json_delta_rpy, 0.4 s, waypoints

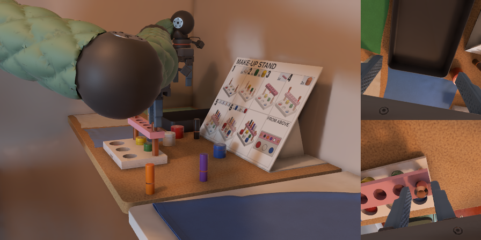R 626 -194 119, 0 0 -100, 0 -100 0, 30. L 860 174 174, 0 0 -100, 0 -100 0, 110. Base. Camera 282 -1177 354, 38 90 -22, 92 -39 0

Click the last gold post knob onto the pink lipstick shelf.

{"right": {"position": {"x": 0.3, "y": 0.3, "z": 14.1}}, "left": {"position": {"x": -0.2, "y": 0.0, "z": 0.1}, "rotation": {"roll": -0.1, "pitch": 0.1, "yaw": 0.0}}}
